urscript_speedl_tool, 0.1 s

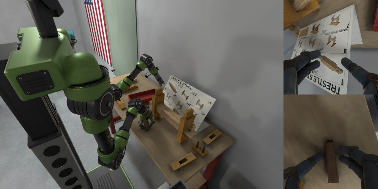R 18 812 741, 2 100 0, -98 2 -17, 32, tips 0 -25 145, 12 24 146, -12 24 147. L 149 606 1027, 55 76 -34, 2 40 92, 41, tips 0 30 145, 12 -29 147, -12 -28 146. Base. Camera 833, -1 57 82, 100 2 0

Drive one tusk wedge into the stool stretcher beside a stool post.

speedl(in_tool([0.002, 0.006, 0.008, 0.00, 0.00, 0.00]), a=5) # right
rq_move(189) # right
set_thumb([0.000, 0.000, 0.000]) # right
set_index([0.000, 0.000, 0.000]) # right
set_middle([0.000, 0.000, 0.000]) # right
speedl(in_tool([0.000, 0.000, 0.000, 0.00, 0.00, 0.00]), a=5) # left
rq_move(171) # left
set_thumb([0.000, 0.000, 0.000]) # left
set_index([0.000, 0.000, 0.000]) # left
set_middle([0.000, 0.000, 0.000]) # left
set_base([0.000, 0.000, 0.00])
